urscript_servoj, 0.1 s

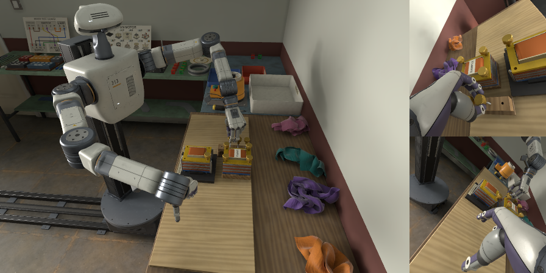R joints 90 34 -91 39 127 -101 -106, 628 -298 142, 0 1 -100, -41 91 1, 96, tips 15 -10 123, 24 103 125, 6 105 125, -10 40 66, -21 39 60. L joints 105 39 -116 94 93 -40 14, 607 124 115, -5 2 -100, -75 66 5, 18, tips 15 -30 124, 24 -63 125, 6 -64 125, -10 -41 58, -21 -41 53. Torso joints 619. Base. Camera 963 -698 807, -41 68 -61, 86 50 -2
servoj([1.5739, 0.5905, -1.5949, 0.6816, 2.2138, -1.7559, -1.8431]) # right
rq_move(0) # right
set_thumb([0.015, -0.010, 0.123]) # right
set_index([0.024, 0.103, 0.125]) # right
set_middle([0.006, 0.105, 0.125]) # right
set_ring([-0.010, 0.040, 0.066]) # right
set_little([-0.021, 0.039, 0.060]) # right
servoj([1.8347, 0.6821, -2.0216, 1.6439, 1.6280, -0.6947, 0.2528]) # left
rq_move(206) # left
set_thumb([0.015, -0.030, 0.124]) # left
set_index([0.024, -0.063, 0.125]) # left
set_middle([0.006, -0.064, 0.125]) # left
set_ring([-0.010, -0.041, 0.058]) # left
set_little([-0.021, -0.041, 0.053]) # left
set_torso([0.619])
set_base([0.000, 0.000, 0.0000])

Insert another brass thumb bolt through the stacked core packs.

servoj([1.5741, 0.5921, -1.5948, 0.6844, 2.2139, -1.7552, -1.8421]) # right
set_index([0.024, 0.104, 0.125]) # right
set_middle([0.006, 0.104, 0.125]) # right
servoj([1.8642, 0.6879, -1.9941, 1.6445, 1.6615, -0.7392, 0.2363]) # left
rq_move(246) # left
set_thumb([0.016, -0.048, 0.118]) # left
set_index([0.022, -0.054, 0.122]) # left
set_middle([0.006, -0.055, 0.122]) # left
set_ring([-0.011, -0.042, 0.057]) # left
set_little([-0.021, -0.041, 0.052]) # left
set_base([0.000, 0.000, 0.0005])
